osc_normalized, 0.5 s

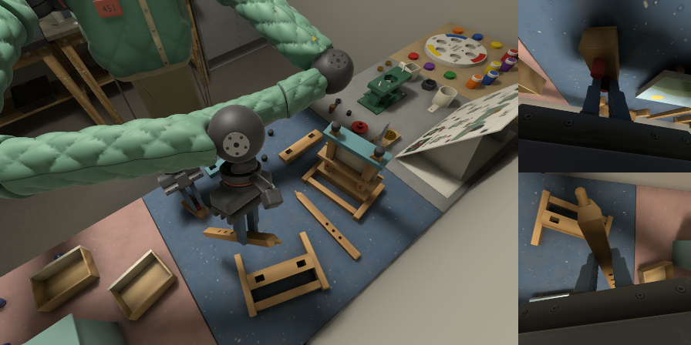R 866 93 221, 41 -15 -90, 40 -85 33, 21. L 663 -4 48, 59 12 -80, -19 98 0, 13. Camera 1037 70 691, -52 17 -83, 38 92 -4

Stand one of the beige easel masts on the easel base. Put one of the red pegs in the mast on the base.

[0.190, -0.020, 0.138, 0.256, -0.357, -0.277, 1.00, 0.000, 0.001, 0.000, 0.000, 0.000, 0.000, 0.99]
